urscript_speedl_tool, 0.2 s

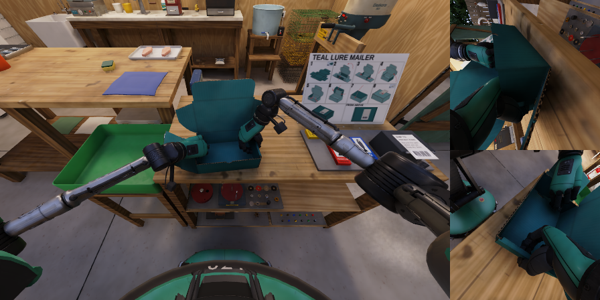R 112 465 388, 31 95 4, -94 31 -12, 9, tips 16 33 123, 23 58 124, 6 57 123, -10 41 63, -21 39 57. L -108 470 403, -12 64 76, -99 -2 -14, 0, tips 10 -41 122, 20 -53 125, 8 -52 123, -10 -43 56, -22 -42 51. Base. Head 0 46. Camera 495, 0 77 64, 100 0 0

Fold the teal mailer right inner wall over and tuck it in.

speedl(in_tool([0.001, -0.009, 0.004, 0.00, 0.00, 0.00]), a=5) # right
rq_move(255) # right
set_thumb([0.006, 0.053, -0.035]) # right
set_index([-0.005, -0.028, -0.014]) # right
set_middle([0.000, -0.024, -0.015]) # right
set_ring([0.000, -0.002, -0.011]) # right
set_little([-0.002, -0.004, -0.007]) # right
speedl(in_tool([0.000, 0.000, 0.000, 0.00, 0.00, 0.00]), a=5) # left
rq_move(255) # left
set_thumb([0.000, 0.000, 0.000]) # left
set_index([0.000, 0.000, 0.000]) # left
set_middle([0.000, 0.000, 0.000]) # left
set_ring([0.000, 0.000, 0.000]) # left
set_little([0.000, 0.000, 0.000]) # left
set_base([0.000, 0.000, 0.00])
set_head([0.00, 0.00])
